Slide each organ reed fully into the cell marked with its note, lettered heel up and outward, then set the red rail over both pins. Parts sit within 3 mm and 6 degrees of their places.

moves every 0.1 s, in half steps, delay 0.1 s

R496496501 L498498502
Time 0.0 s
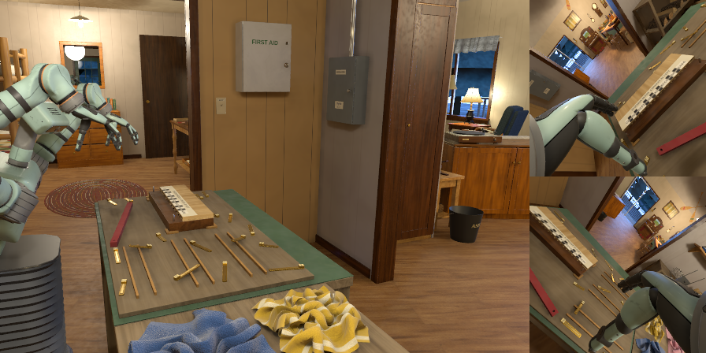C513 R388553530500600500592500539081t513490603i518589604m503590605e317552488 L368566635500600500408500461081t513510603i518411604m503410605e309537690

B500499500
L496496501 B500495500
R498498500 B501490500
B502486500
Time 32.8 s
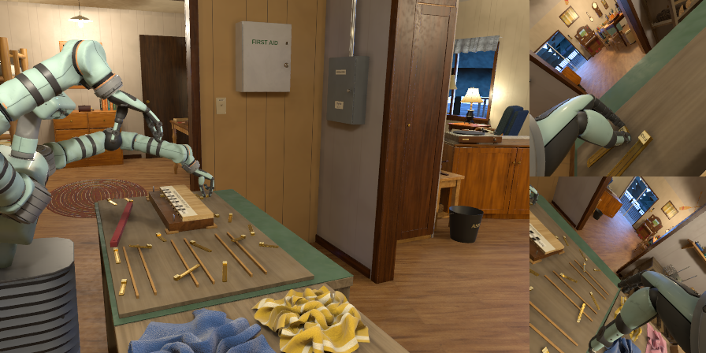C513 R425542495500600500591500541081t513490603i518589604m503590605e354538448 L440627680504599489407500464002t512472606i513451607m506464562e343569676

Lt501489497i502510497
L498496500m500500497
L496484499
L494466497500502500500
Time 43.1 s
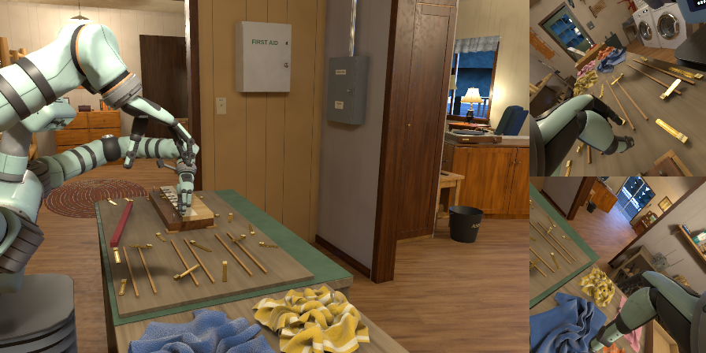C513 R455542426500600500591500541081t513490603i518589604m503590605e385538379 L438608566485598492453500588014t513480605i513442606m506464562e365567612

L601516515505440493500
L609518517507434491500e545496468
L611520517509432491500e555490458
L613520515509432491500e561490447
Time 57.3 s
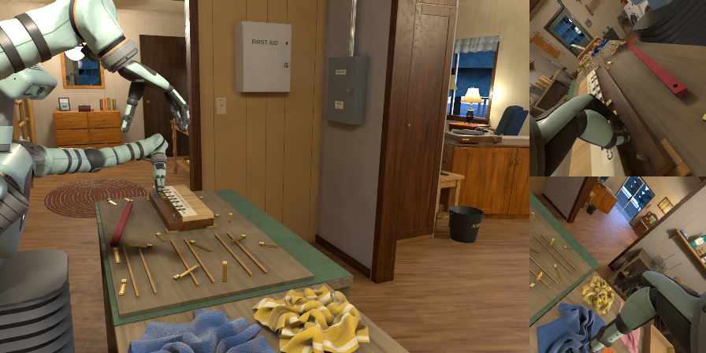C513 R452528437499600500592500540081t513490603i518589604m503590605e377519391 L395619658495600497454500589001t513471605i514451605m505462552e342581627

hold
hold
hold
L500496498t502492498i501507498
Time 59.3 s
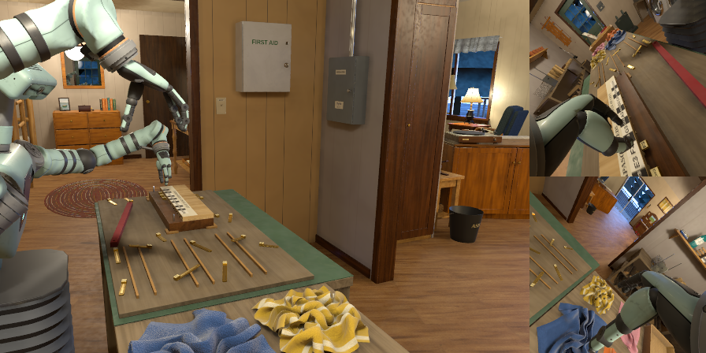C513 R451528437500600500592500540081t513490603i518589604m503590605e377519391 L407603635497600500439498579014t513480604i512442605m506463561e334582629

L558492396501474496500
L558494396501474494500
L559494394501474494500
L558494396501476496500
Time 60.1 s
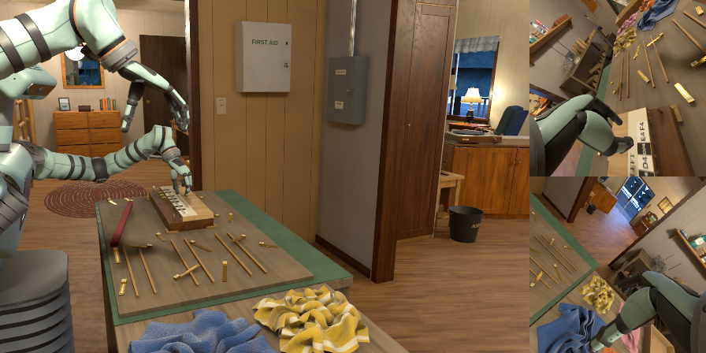C513 R451528437499600500592501540081t513490603i518589604m503590605e377519391 L433601590500600503414499550014t513480604i512442605m506463562e349589622

L557498393503474496500e578498451
L557498395503474496500e579496443
L558498396503476496500
L559500394505476497500
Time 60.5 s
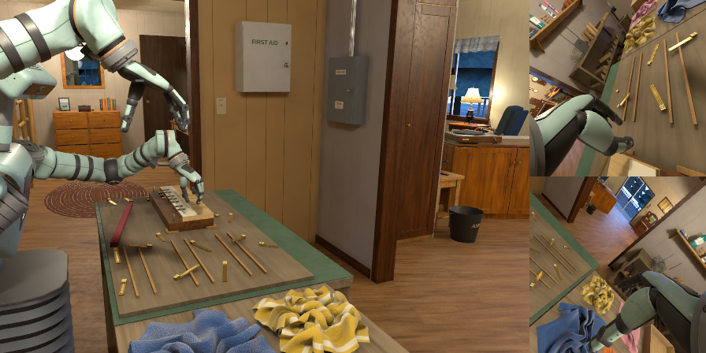C513 R451528437499600500592500540081t513490603i518589604m503590605e377519391 L446601567501600505406499533014t513480604i512442605m506463562e366588612

L559500394505474497500
L558500396505474497500
L556504397505474497500
L554518401505476497500
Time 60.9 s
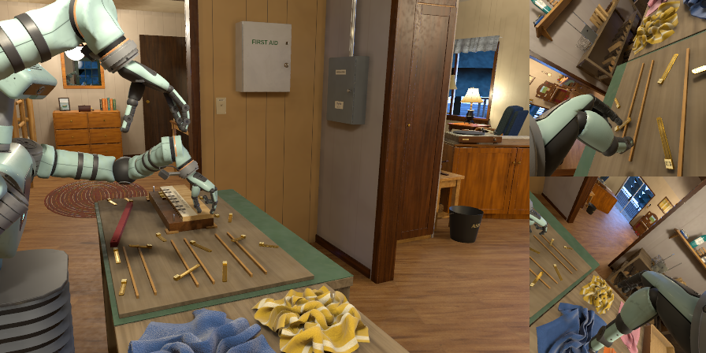C513 R452528437499600500592501540081t513490603i518589604m503590605e377519391 L459602544500600509401499514014t513480604i512442605m506463562e383583595

L550534409505478497500
L545552418503480496500
L540564425502482498500
L532560438502484498500
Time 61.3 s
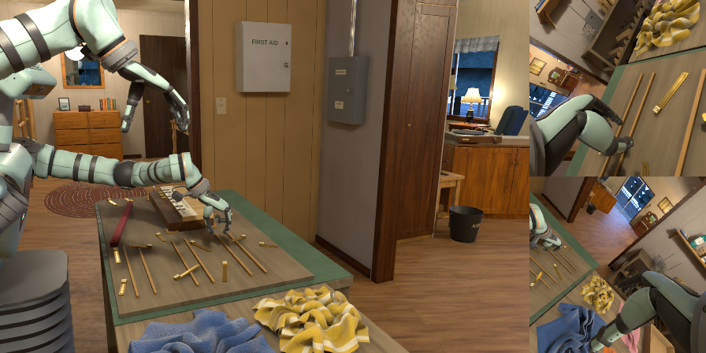C513 R452528437499600500592500540081t513490603i518589604m503590605e377519391 L470612525499599511400499498014t513480604i512442605m506463562e392582573

L523546455503488496500
L512524476
hold
hold
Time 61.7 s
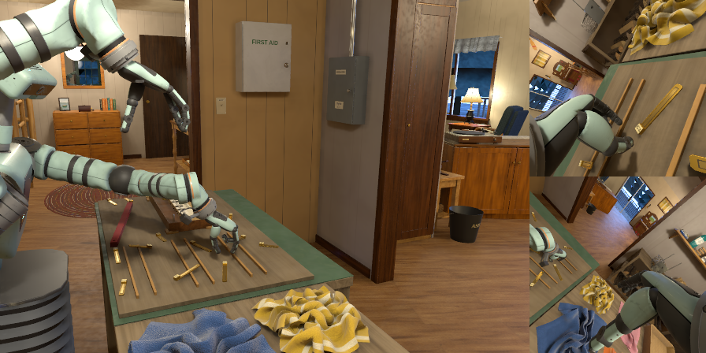C513 R452528436499600500592500540081t513490603i518589604m503590605e377519391 L475620517499599512400500491014t513480604i512442605m506463562e394582558

hold
hold
hold
L496498501
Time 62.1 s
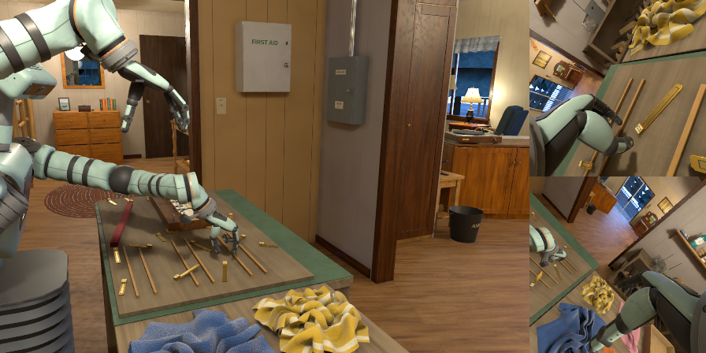C513 R452528437499600500592500540081t513490603i518589604m503590605e377519391 L475620517499599512400500491014t513480604i512442605m506463562e394582558

hold
hold
hold
hold
L496510489t500498500i500502500
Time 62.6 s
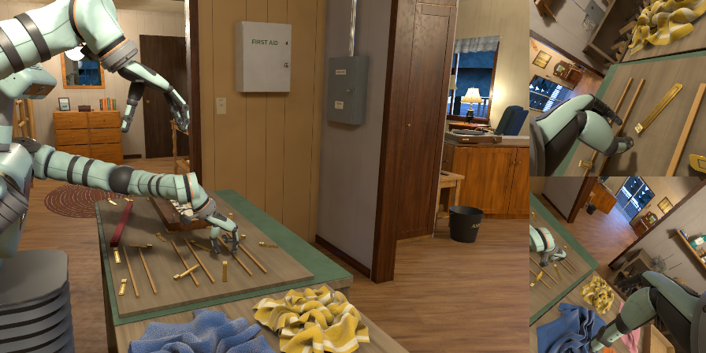C513 R452528437499600500592500540081t513490603i518589604m503590605e377519391 L475621517499599512400500491014t513480604i512442605m506463562e394583558

L495522479500498500500i501504499
L496524483t500493499i501508498m500500498e501498480
L497520493t500501500i500501500m500500501e501494492
L496510499t500497500i500503500m499500500e501496496
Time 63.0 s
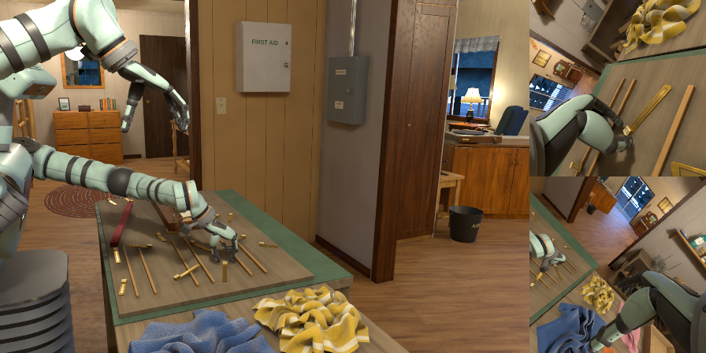C513 R452528436499600500592500540081t513490603i518589604m503590605e377519391 L474626514499599513400500490008t513476604i513447604m506463561e394583555

Lt500501501i500497501m500500501
hold
L498496502
Li499499500
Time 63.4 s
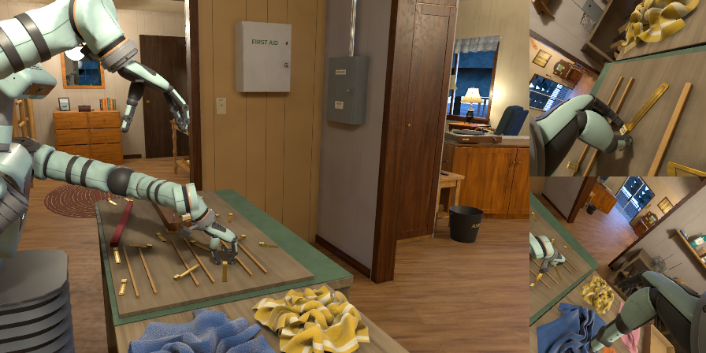C513 R451528437499600500592500540081t513490603i518589604m503590605e377519391 L474627514499599512400500490009t513477605i513445605m505463562e394583555

Lt500496500i499502500
L496500501t500494500i500504500
Lt500494500
L496500501t500494500i501505500e502494498
Lt500493499i500504500
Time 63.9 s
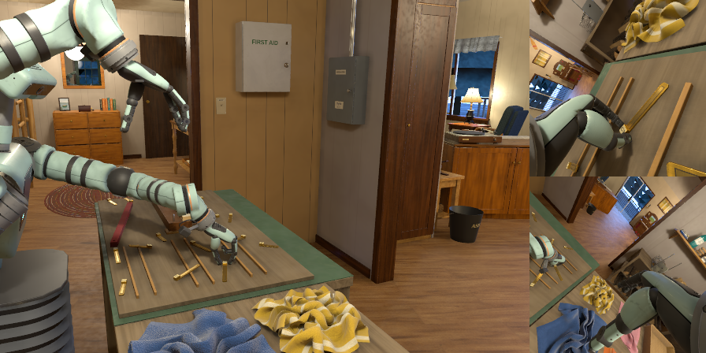C513 R451528437499600500592500540081t513490603i518589604m503590605e377519391 L474627514499599512400500490005t513473605i513448605m506463562e394583555

Lt500493499i500505500
Lt501495498i500502499
Lt501491497i501506498m500500499
Lt502487496i502509497m500500497
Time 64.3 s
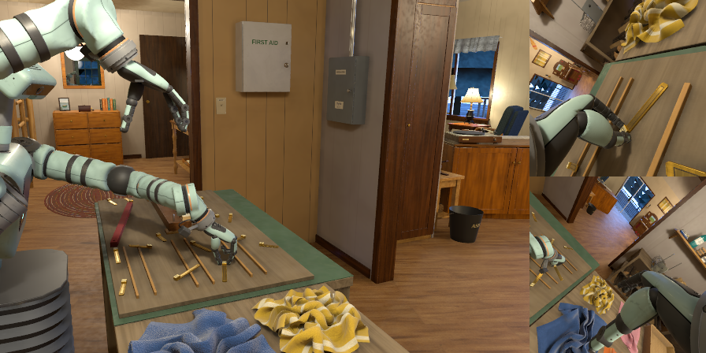C513 R451528437499600500592500540081t513490603i518589604m503590605e377519391 L474627513499599512400500491003t512472605i513451605m506463562e394582555

hold
L499498504i501508497m500500497
L497486504m500500497
L495468505i501509497e505480509
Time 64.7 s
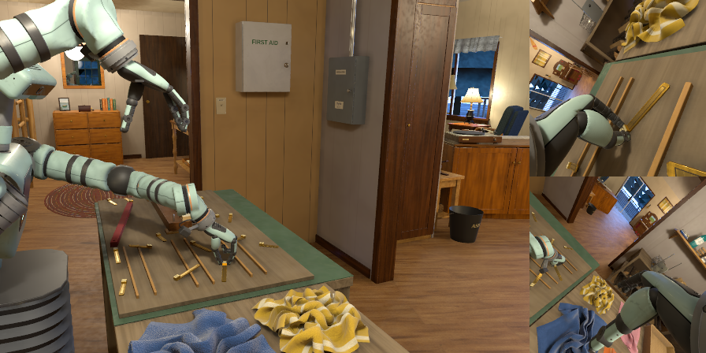C513 R451528437499600500592500540081t513490603i518589604m503590605e377519391 L474627514499599512400500490001t513470605i513451605m506463559e394582555

L485444516500494500500m500500497e505470523
L475426529500488500500
L465414545500484500500
L457408556500480500500t501490497m500500498
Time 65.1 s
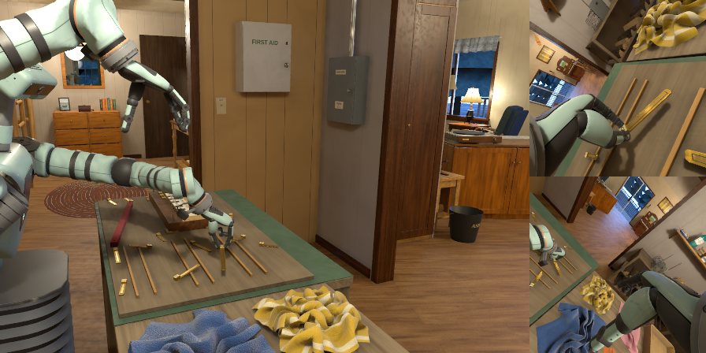C513 R452528437499600500592500540081t513490603i518589604m503590605e377519391 L471615518498599512401500485001t513470605i513450606m506463556e395577561

L450412565502476500500
L447424571502472502500e491462559
L442446578502468502500i502510496m500499498e486464565
L434464587502464502500
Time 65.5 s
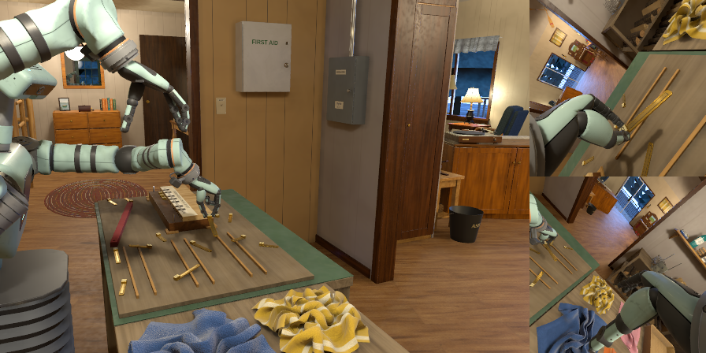C513 R452528437499600500592500540081t513490603i518589604m503590605e377519391 L461598532496599512406501466001t513470605i513450606m506463554e394570575

L429480594502462502500
L426490598502462502500
L424494600502462502500
L424494600501460504500
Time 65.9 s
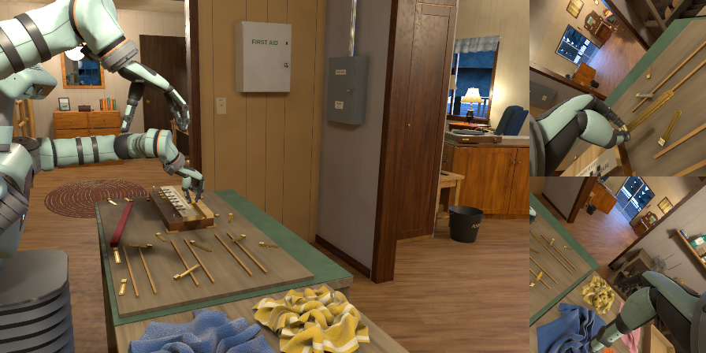C513 R452528437499600500592500540081t513490603i518589604m503590605e377519391 L445595553493599511418501442001t513470605i514450605m506462553e387562592

L426494600501460504500e442436564
L426494600502460502500
L424494600502460502500e431442552
L424494600499460504500e428450548
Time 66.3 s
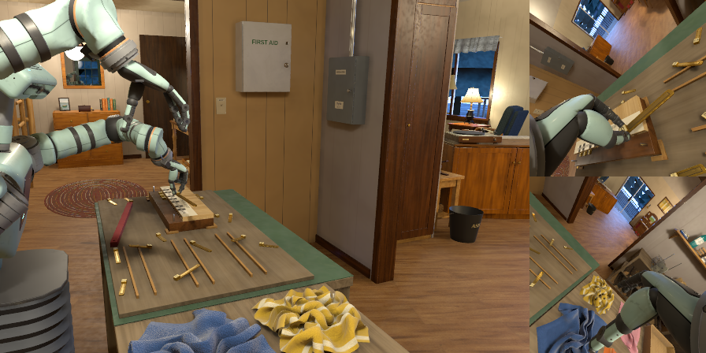C513 R452528437499600500592500540081t513490603i518589604m503590605e377519391 L429594574489599509438501421001t512470605i514450605m506462553e374550608

L426496600499462504500
L426498600502462502500
L426498600502460502500
L424498600502460502500
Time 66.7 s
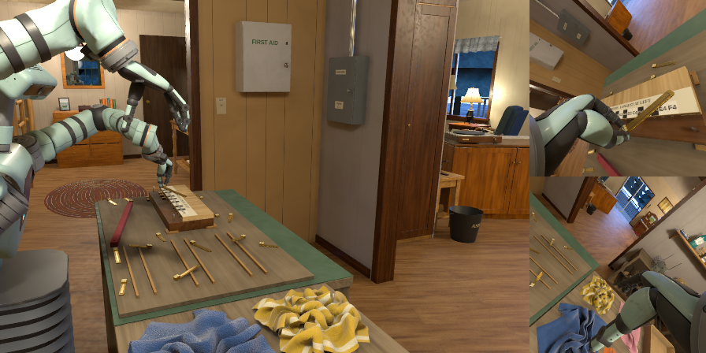C513 R452528437499600500592500540081t513490603i518589604m503590605e377519391 L414594595486599506463500407001t512470605i514450605m506462553e357541618

L424500600500462502500
L426500600500460502500
L426500598502460502500
L426502598502462502500
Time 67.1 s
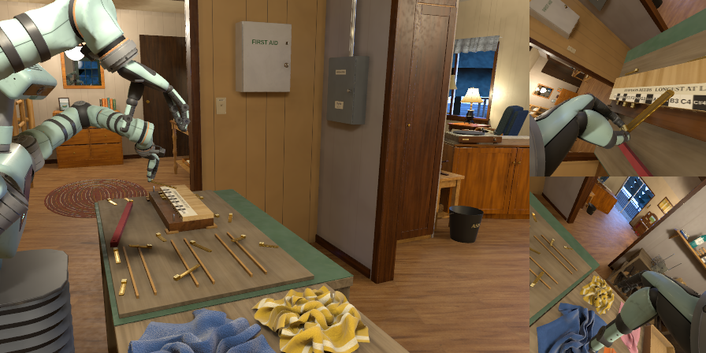C513 R451528437499600500592500540081t513490603i518589604m503590605e377519391 L398595616484599501492500400001t512470605i514450605m506462553e338540625

L426508598502462502500
L427516596500462502500
L429530592500464502500
L432542587502466502500
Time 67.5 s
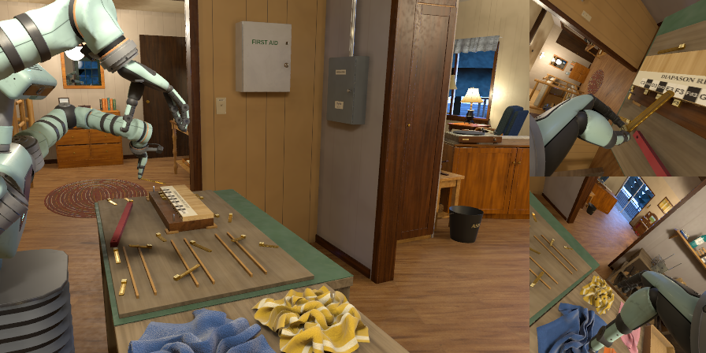C513 R451528437499600500592500540081t513490603i518589604m503590605e377519391 L382598637483598496520499402001t512470605i514450605m506462553e323541628

L440552572502472502500
L451558553502478500500
L465556531502486500500
L476550511
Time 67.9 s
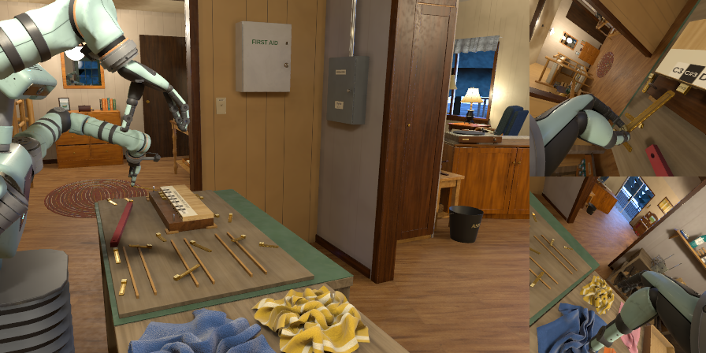C513 R451528437499600500592500540081t513490603i518589604m503590605e377519391 L370610651483598493539500408001t512470605i514450605m506462553e315545628

L486538502
L494526499
L498512498
hold
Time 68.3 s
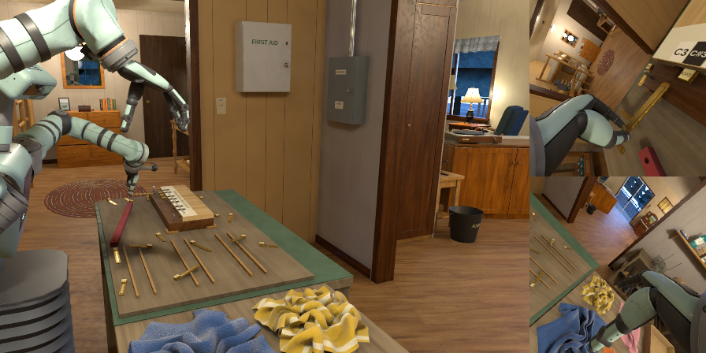C513 R451528437500600500592500540081t513490603i518589604m503590605e377519391 L368618652483598493540500408001t512470605i514450605m506462553e315548629

hold
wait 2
L498496498500498500500
hold
hold
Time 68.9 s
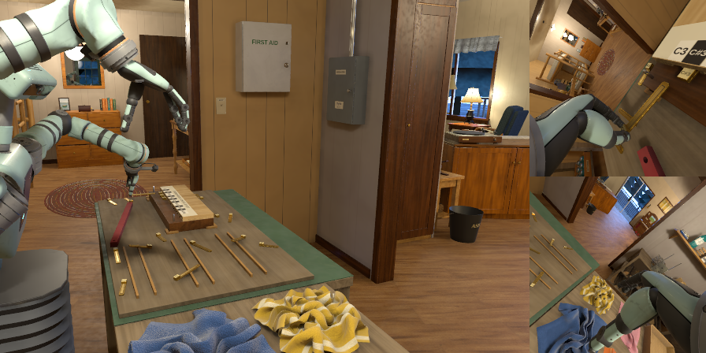C513 R451528437499600500592500540081t513490603i518589604m503590605e377519391 L368618652483598493541500409001t512470605i514450605m506462553e315548629

hold
L506496499500498500500
L512496502500494500500
L517498505500494500500
L521498505500496500500
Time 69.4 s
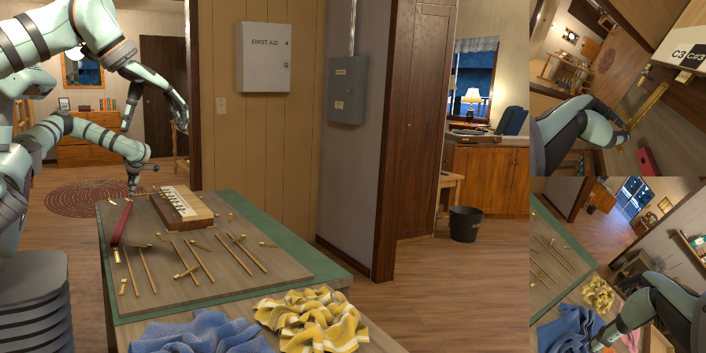C513 R451528437500600500592500540081t513490603i518589604m503590605e377519391 L370618652483598492543500410001t512470605i514450605m506462553e318548629

L521496507
L517496507
L509496505500500498500
hold
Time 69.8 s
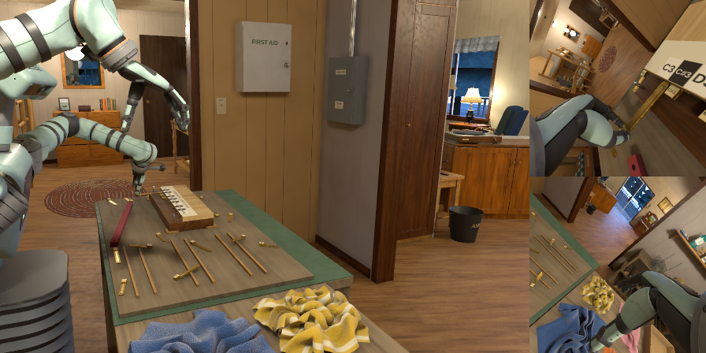C513 R451528437499600500592500540081t513490603i518589604m503590605e377519391 L374618654483598492544500410001t512470605i514450605m506462553e322549630

hold
L496498497
hold
L502498500
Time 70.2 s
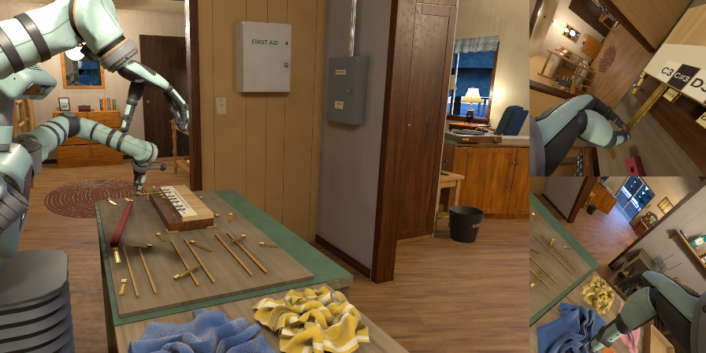C513 R451528437500600500592500540081t513490603i518589604m503590605e377519391 L375618654484598492544500410001t512470605i514450605m506462553e322549630

L515498506
L530498513
L540498516
L542498519t503490497i501509497
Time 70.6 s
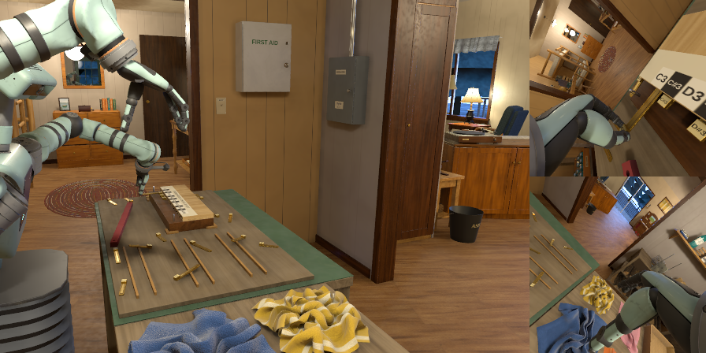C513 R451528437500600500592500540081t513490603i518589604m503590605e377519391 L379618656484598492544500410001t512470605i514450605m506462553e328551630

L532496515
L521496509
L510496503
hold
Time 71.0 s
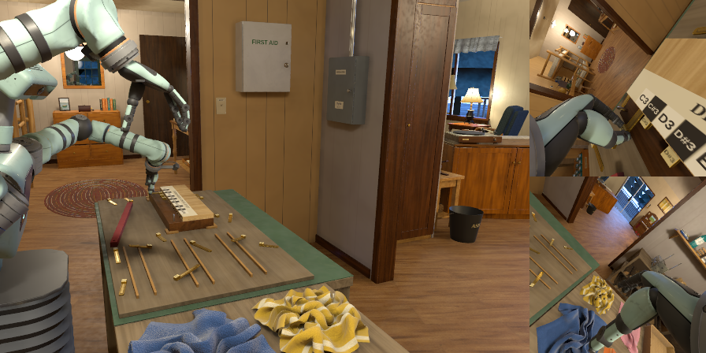C513 R452528437499600500592500540081t513490603i518589604m503590605e377519391 L386618659484598492544500410001t513470605i514450605m506462553e333552629

hold
hold
L500498500t500495499i500505499
L502498500t499500500i500501500
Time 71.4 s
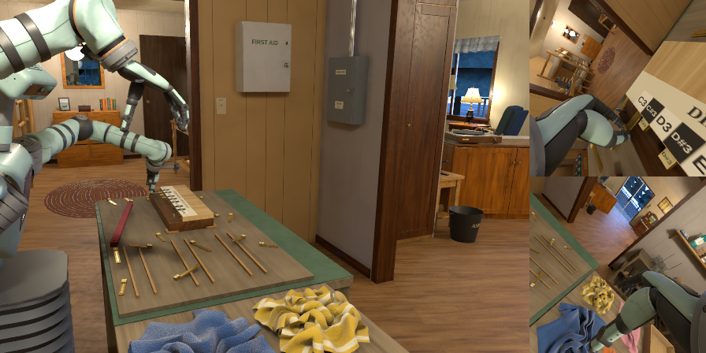C513 R451528437500600500592500540081t513490603i518589604m503590605e377519391 L386618659484598492544500410001t513470605i514450605m506462553e333552629

Lt500501500i500499500
Lt501502500i500499500
Lt501502500i500498500
L496498497t501503500i500497500
L489496494t501509499i500492499m500502503
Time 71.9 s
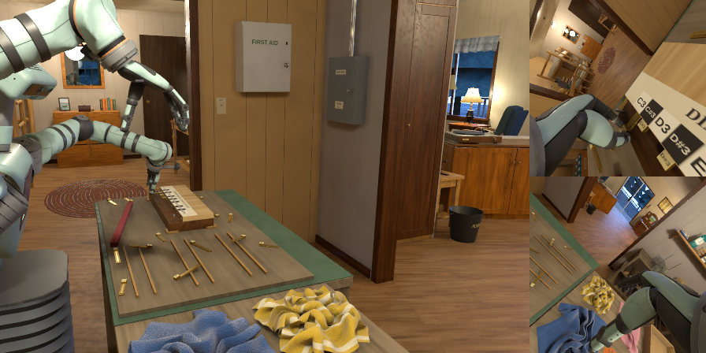C513 R451528437499600500592500540081t513490603i518589604m503590605e377519391 L387618659484598492544500410004t513472605i513448605m506462553e334552629

L481496491t500510499i499491499m500501503
L482496483t500507499i500495500m500500505
L487496478t499502500i499500501m500500505
L501496480t500499500m499500505
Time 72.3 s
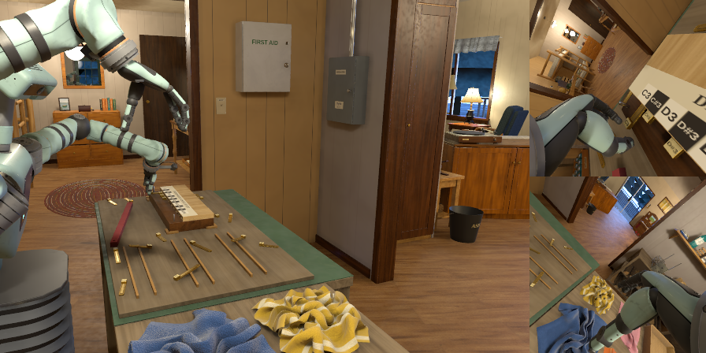C513 R451528437499600500592500540081t513490603i518589604m503590605e377519391 L384618657484598492544500410016t513481604i513440605m506463557e331551629

L514496488m499500504
L524496500m500501503
L529498508m500500502
L529498510
